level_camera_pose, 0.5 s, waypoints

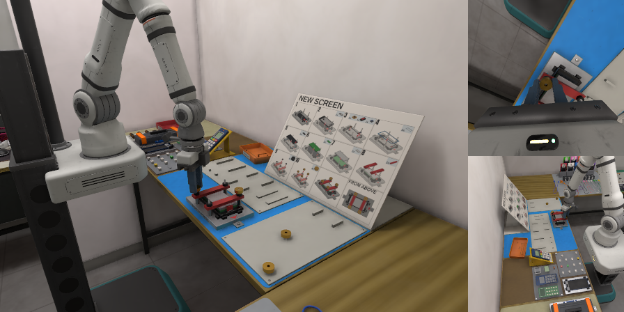R -126 411 809, 0 100 0, 35 0 94, 25. Base. Camera 1305, -1 37 93, 100 3 0
R469603452500600500535500594025 B500500500

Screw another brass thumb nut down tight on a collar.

R469603452500600501600500505015
